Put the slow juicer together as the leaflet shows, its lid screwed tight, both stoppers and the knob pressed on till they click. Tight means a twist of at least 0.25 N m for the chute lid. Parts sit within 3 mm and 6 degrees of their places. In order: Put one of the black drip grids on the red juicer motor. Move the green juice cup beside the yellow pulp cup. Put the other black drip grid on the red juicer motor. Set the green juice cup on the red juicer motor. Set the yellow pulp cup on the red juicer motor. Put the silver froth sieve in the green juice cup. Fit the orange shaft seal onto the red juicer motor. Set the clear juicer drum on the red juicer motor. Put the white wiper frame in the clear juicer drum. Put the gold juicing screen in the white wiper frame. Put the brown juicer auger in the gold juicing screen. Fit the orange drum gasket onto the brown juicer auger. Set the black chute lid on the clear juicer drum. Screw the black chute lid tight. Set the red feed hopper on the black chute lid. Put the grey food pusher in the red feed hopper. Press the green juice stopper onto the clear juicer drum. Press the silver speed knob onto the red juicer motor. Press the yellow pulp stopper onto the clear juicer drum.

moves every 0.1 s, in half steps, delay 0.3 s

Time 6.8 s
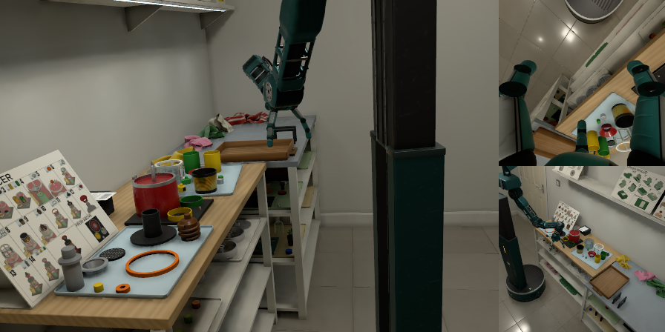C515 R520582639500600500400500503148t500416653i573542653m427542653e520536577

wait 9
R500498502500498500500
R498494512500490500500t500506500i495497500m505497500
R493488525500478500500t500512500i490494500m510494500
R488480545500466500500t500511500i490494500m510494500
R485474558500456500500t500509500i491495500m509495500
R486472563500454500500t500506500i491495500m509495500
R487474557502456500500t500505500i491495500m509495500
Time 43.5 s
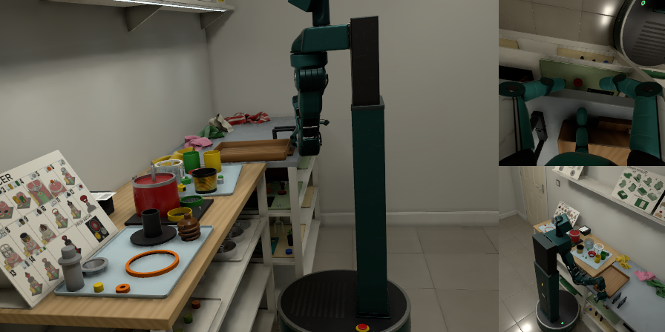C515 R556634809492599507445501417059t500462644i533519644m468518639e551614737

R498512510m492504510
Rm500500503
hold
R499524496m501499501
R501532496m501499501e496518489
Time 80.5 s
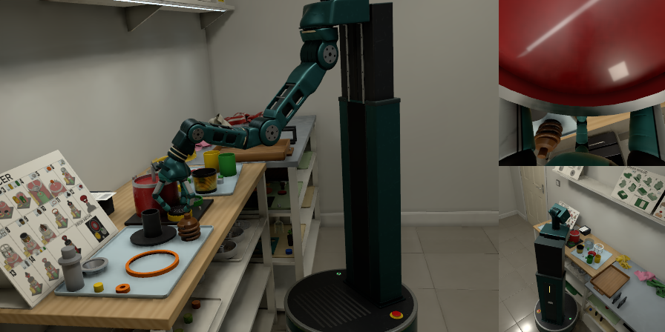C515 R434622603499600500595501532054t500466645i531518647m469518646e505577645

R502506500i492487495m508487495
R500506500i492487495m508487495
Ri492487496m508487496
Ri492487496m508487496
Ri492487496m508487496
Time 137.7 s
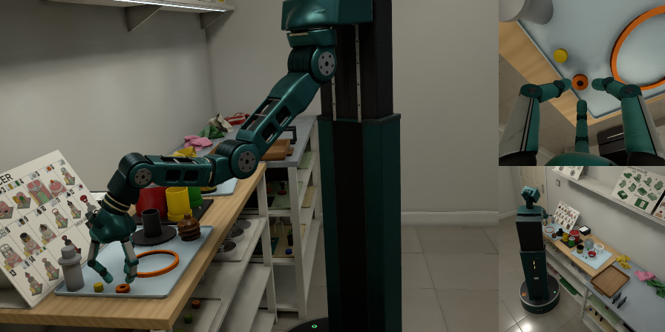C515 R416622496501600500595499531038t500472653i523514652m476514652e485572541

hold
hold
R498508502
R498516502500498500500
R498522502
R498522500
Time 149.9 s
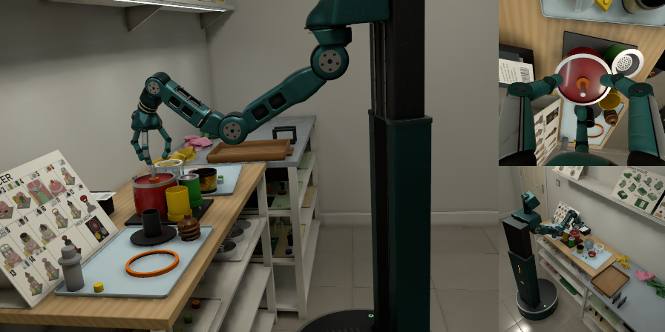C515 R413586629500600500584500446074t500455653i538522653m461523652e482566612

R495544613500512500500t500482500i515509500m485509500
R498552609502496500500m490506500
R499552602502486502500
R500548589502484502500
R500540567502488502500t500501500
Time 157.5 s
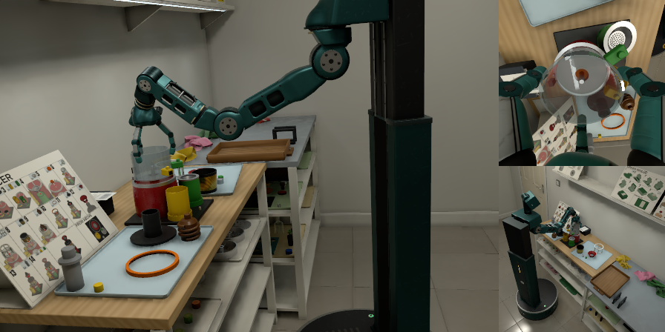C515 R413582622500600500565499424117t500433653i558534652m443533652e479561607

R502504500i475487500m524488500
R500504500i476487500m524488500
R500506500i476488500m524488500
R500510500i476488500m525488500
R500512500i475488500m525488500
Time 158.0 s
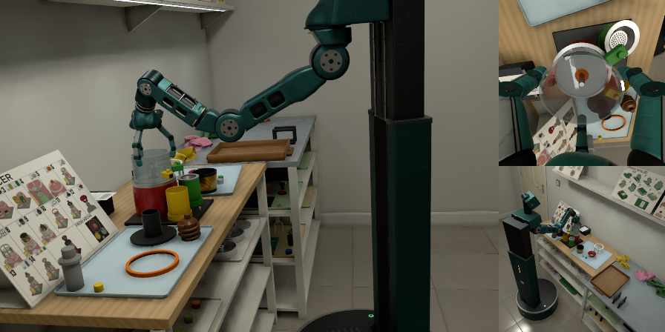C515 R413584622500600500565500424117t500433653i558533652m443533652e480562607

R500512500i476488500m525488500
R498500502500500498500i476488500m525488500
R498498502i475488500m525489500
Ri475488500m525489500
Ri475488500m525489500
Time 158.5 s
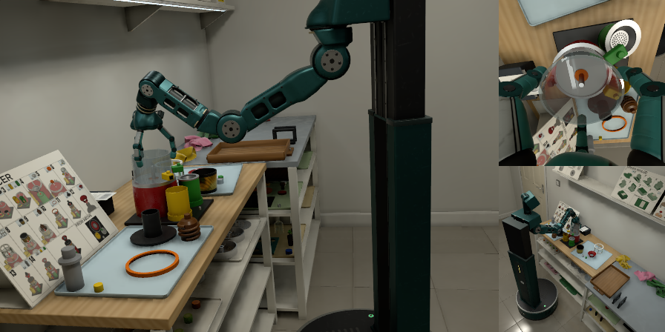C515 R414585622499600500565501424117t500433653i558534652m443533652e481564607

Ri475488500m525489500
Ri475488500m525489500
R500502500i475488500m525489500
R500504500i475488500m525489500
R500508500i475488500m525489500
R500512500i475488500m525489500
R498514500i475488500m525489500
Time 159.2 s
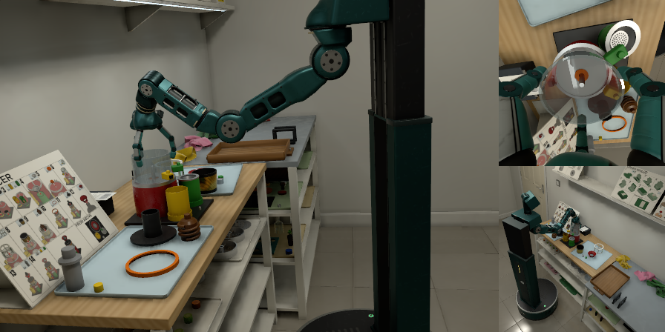C515 R413585622499600500565501424117t500433653i558534652m443533652e480563607

R498514500499500496500i475488500m525489500
Ri475488500m525489500
Ri475488500m525489500
Ri475488500m525489500
Ri475488500m525489500
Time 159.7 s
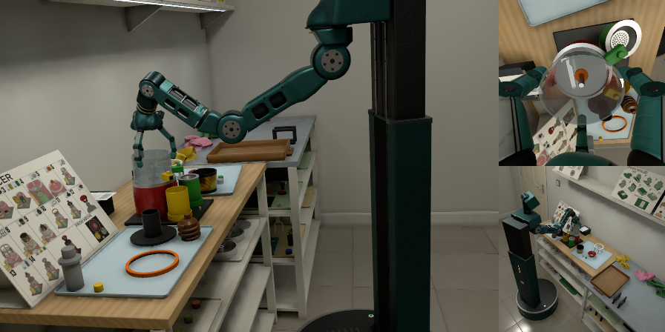C515 R414585622499600500565501424117t500433653i558534652m443533652e481564607

R498508502i475488500m525489500
R498504502i475488500m525489500
R498500502i475488500m525489500
R498498502i475488500m525489500
Ri475488500m525489500
Ri475488500m525489500
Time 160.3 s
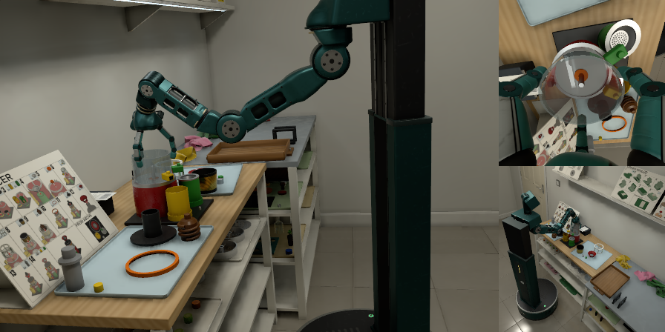C515 R414585622500600500565500424117t500433653i558534652m443533652e481563607

Ri475488500m525490500
Ri475488500m525490500
R500498500i475488500m525490500
R500494500i475488500m525490500
R500490500i475488500m525490500
R500486498t500515500i475488500m525490500
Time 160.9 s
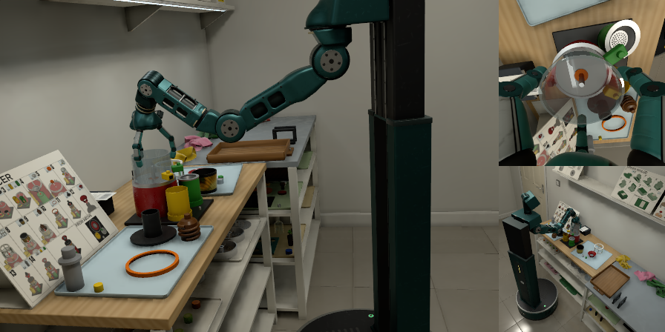C515 R413585622500600500565500424117t500433653i558534652m443533652e480563607

R502486498i475488500m526490500
R502488498i475488500m526490500
R500492500i475489500m526490500
R500500500i475489500m525490500
R500506500i475489500m525490500
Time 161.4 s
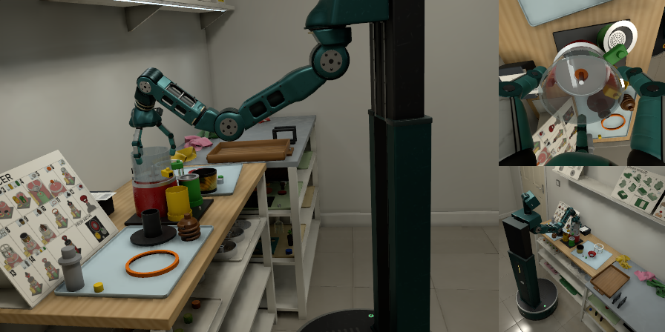C515 R414582622501600500565499424117t500433653i558534652m443533652e479561607

R500510500i475488500m525490500
R502510500i474488500m526490500
R502508500i475489500m526490500
R500504500i475489500m526490500
R500504500i475489500m526490500
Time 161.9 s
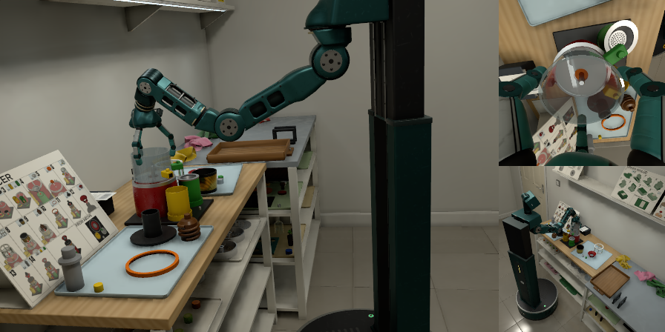C515 R413584622501600500565499424117t500433653i558534652m443533652e480562607

R500506500i475489500m526490500
R502506500i475489500m526490500
R500510500i475489500m526490500
R500512500i474489500m526491500
R498500500500500500500i474489500m526491500
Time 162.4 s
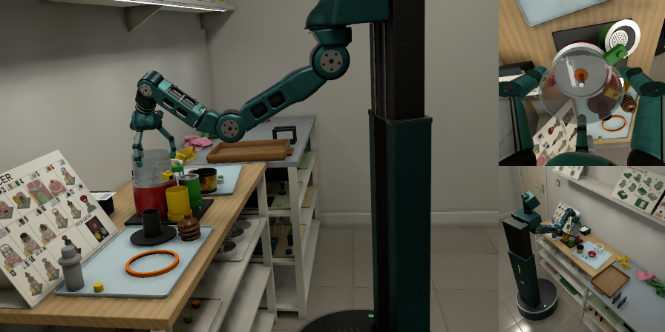C515 R414585622500600500565500424117t500433653i558534652m443533652e480563607

R498498500500500498500i475489500m526491500
Ri475489500m526491500
Ri474489500m526491500
Ri474489500m526491500
Ri474489500m526491500
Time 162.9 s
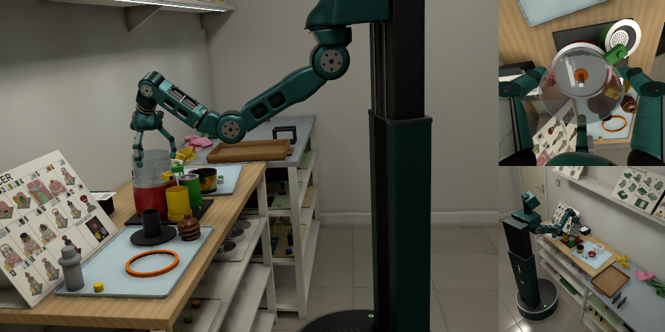C515 R414585622500600500565500424117t500433653i558534652m443533652e481564606

Ri474489500m526491500
R500504500i474489500m526491500
R500508500i474489500m526491500
R500510500i474489500m526491500
R500512502i474489500m526491500
R498512502i474489500m526491500
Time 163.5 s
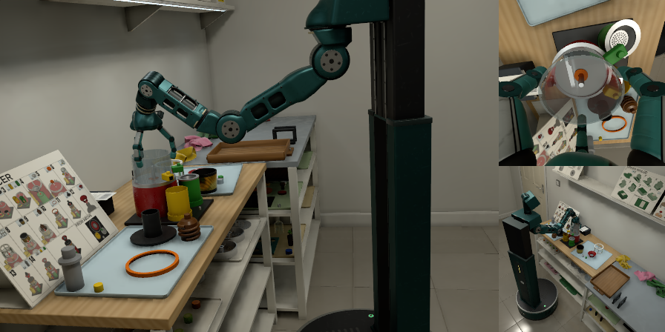C515 R414585622499600500565501424117t500433653i558534652m443533652e481563606

R498512502i474489500m526491500
R498512502499500496500i474489500m526491500
Ri474489500m526491500
Ri474489500m526491500
Ri474489500m526491500
R498508500t500514501i474489500m526491500
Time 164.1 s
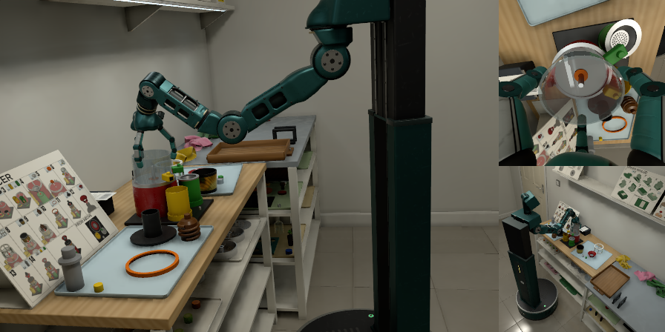C515 R414585622499600500565501424117t500433653i558534652m443533652e481564606

R498504500i474489500m526491500
R498500502i474489500m526491500
R498496502i474489500m526491500
R500496500i474489500m526491500
Ri474489500m526491500
Ri474489500m526491500
Ri474489500m526491500
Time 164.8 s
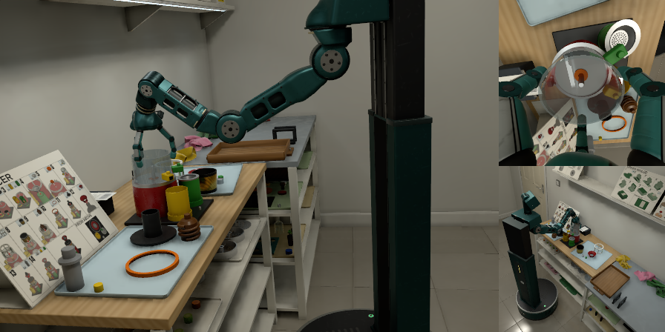C515 R414585622500600500565500424117t500433653i558534652m443533652e480563607

Ri474489500m526491500
R500498500i474489500m526491500
R500494500i474489500m526491500
R500490498i474489500m526491500
R500486498i474489500m526491500
R500486498i474489500m526492500
R500488498i474489500m526492500
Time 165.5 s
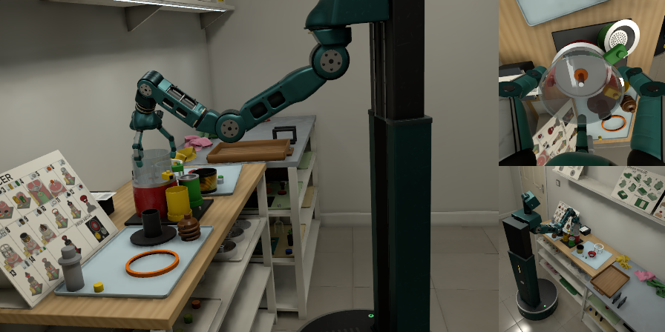C515 R414585622501600500565500424117t500433653i558534652m443533652e480563607

R500490498i474489500m526492500
R500498500i474489500m526492500
R500506500i474489500m526492500
R500510500i474489500m526492500
R500510500i474489500m526492500
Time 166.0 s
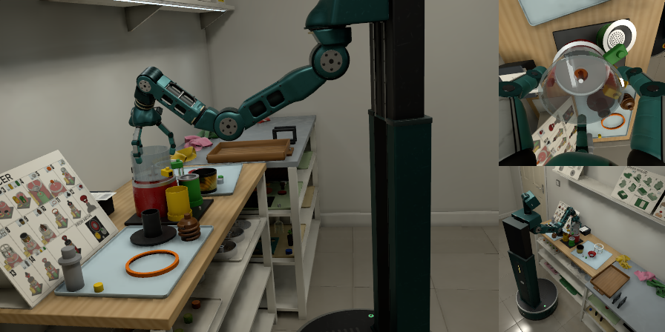C515 R413582622501600500565499424117t500433653i558534652m443533652e479561606

R500508500i474489500m526492500
R502506500i474489500m526492500
R502504500i474489500m526492500
R502506500i474489500m526492500
R500510500i474489500m526492500
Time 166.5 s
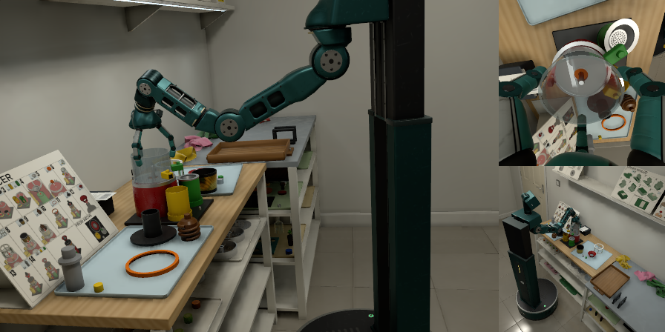C515 R413584622501600500565500424117t500433653i558534652m443533652e480562606

R500512500i473488500m526492500
R500500500i473488500m526492500
Ri473488500m526492500
Ri474489500m526492500
Ri474489500m526492500
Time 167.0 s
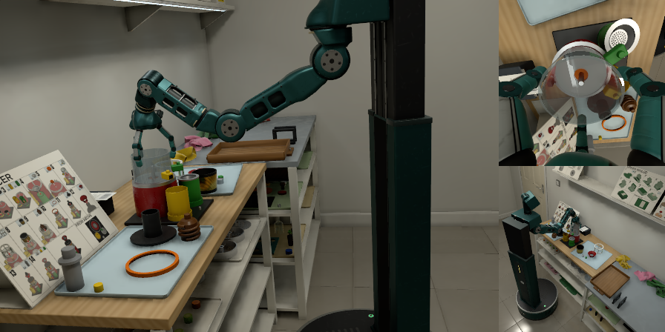C515 R413584622500600500565500424117t500433653i558534652m443533652e480562606

Ri474489500m526492500
Ri474489500m526492500
Ri474489500m526492500
R500498500i474489500m526492500
R500496500i474489500m526492500
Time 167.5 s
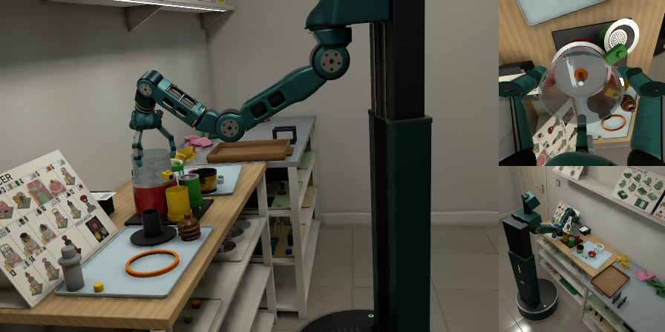C515 R413584622501600500565500424117t500433653i558534652m443533652e480562606

R500494500i474489500m527492500
R500492500i474489500m527492500
Ri474489500m527492500
Ri474489500m526492500
Ri474489500m526492500
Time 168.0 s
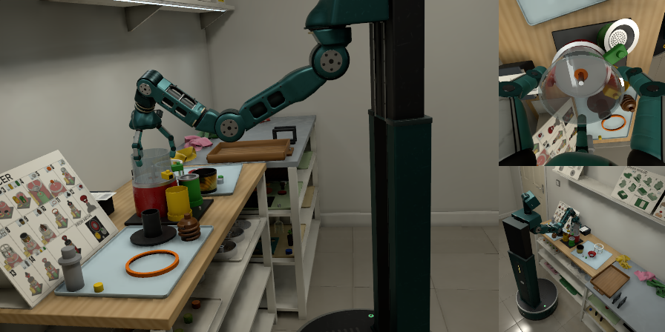C515 R413584622501600500565499424117t500433653i558534652m443533652e480562606

Ri474489500m527492500
Ri474489500m527492500
R502494500i474489500m527492500
R502490502500498500500i474489500m527492500
R502488502i474489500m527492500
R502490502500498500500i474489500m527492500
R502496502i474489500m527492500
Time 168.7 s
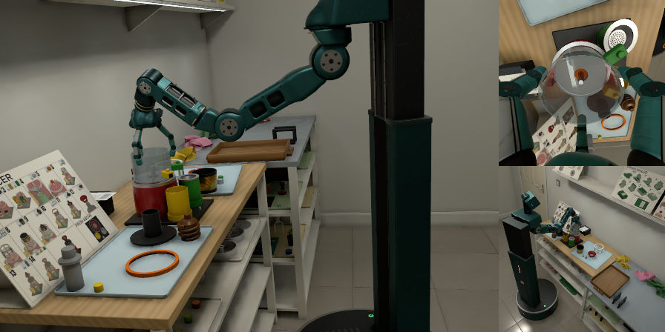C515 R413583622501600500565499424117t500433653i558534652m443533652e480562606

R500504500i474489500m527492500
R500510500i474489500m527492500
R500510500i474489500m527492500
R500508500t501514501i474489500m527492500
R502506500i474489500m527492500
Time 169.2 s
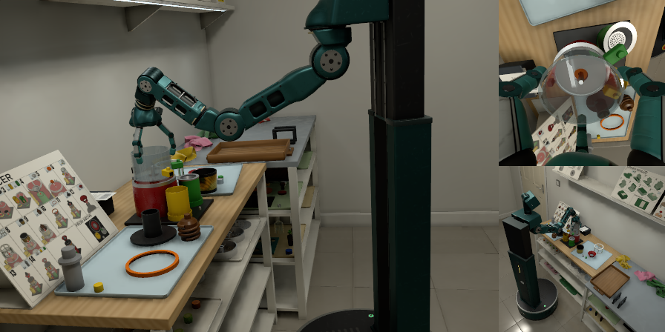C515 R414583622501600500566500425117t500433653i558534652m443533652e480562607

R502504500i474489500m527492500
R500506500i474489500m527492500
R500510500i474489500m527492500
R500512500i474489500m527492500
R498500500i474489500m527492500
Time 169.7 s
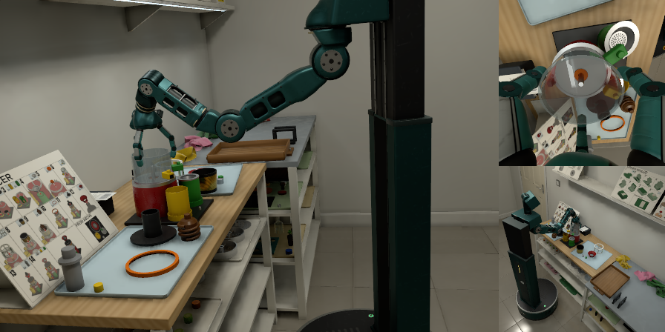C515 R414584622500600500566500425117t500433653i558534652m443533652e480563607

Ri474489500m527492500
Ri474489500m527492500
R502500500i474489500m527492500
Ri474489500m527492500
Ri474489500m527492500
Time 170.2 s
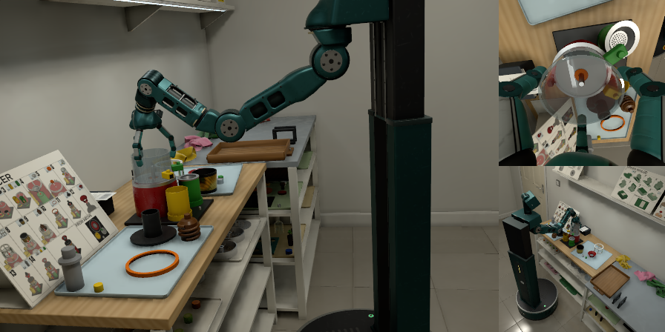C515 R413584622501600500566499425117t500433653i558534652m443533652e480562607

Ri474489500m527492500
Ri474489500m527492500
R500498500i474489500m527492500
R500496500i474489500m527492500
R500494500i474489500m527492500
Ri474489500m527492500
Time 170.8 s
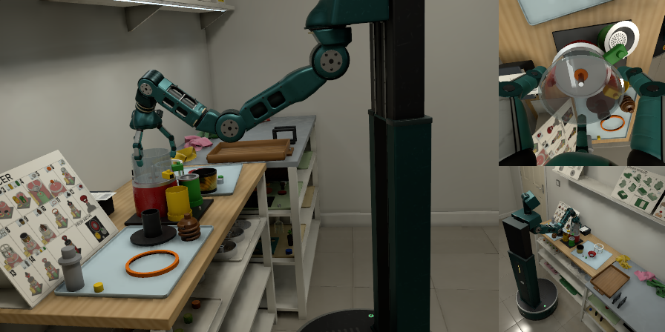C515 R414584622500600500566499425117t500433653i558534652m443533652e480563607

R500494500i474489500m527492500
Ri474489500m527492500
Ri474489500m527492500
Ri474489500m527492500
Ri474489500m527493500
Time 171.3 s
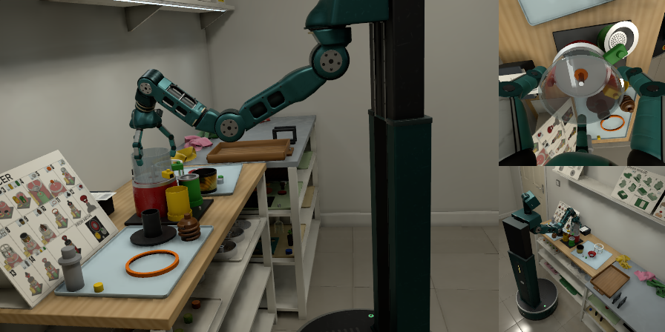C515 R414584622501600500566500425117t500433653i558534652m443533653e480562607

R502494498i474489500m527493500
R502490498498500500500i474489500m527493500
R502488498i474489500m527493500
R502490500498500500500i474489500m527493500
R500496500i474489500m527493500
R500504500i474489500m527493500
R500510500i474489500m527493500
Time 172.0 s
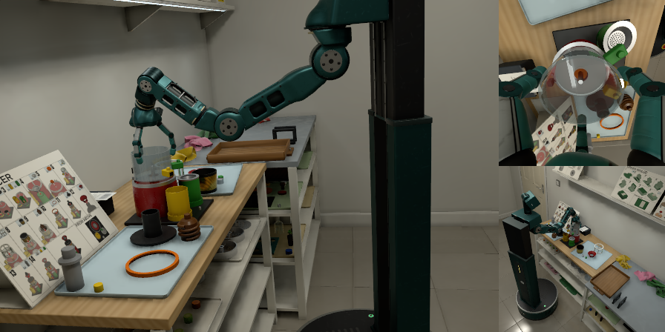C515 R414582622501600499566499425117t500433653i558534652m443533653e480561607

R500510500i474489500m527493500
R502508500i474489500m527493500
R502506500i474489500m527493500
R500504500i474489500m527493500
R500504500i474489500m527493500
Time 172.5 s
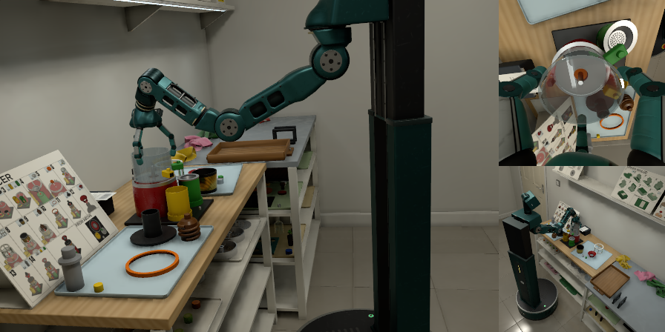C515 R414583622501600498566498425117t500433653i558534652m443533653e480562607

R500508500t501513501i474489500m527493500
R500510500i474489500m527493500
R500514500i474489500m527493500
R498500500i474489500m527493500
Ri474489500m527493500
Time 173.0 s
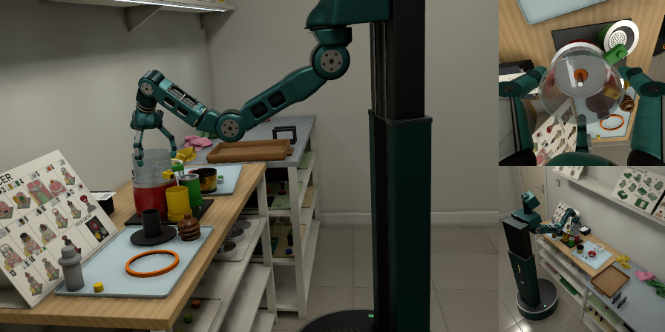C515 R414584622500600499566499425117t500433653i558534652m443533652e480563607

Ri474489500m527493500
Ri474489500m527493500
Ri474489500m527493500
Ri474489500m527493500
R500500500i474489500m527493500
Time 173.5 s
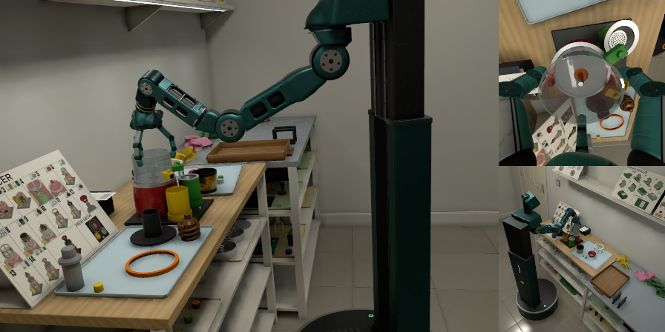C515 R414584622501600499566498425117t500433653i558534652m443533652e480563607

R500498500i474489500m527493500
R500496500i474489500m527493500
R500494500i474489500m527493500
Ri474489500m527493500
Ri474489500m527493500
R502496500i474489500m527493500
Ri474489500m527493500
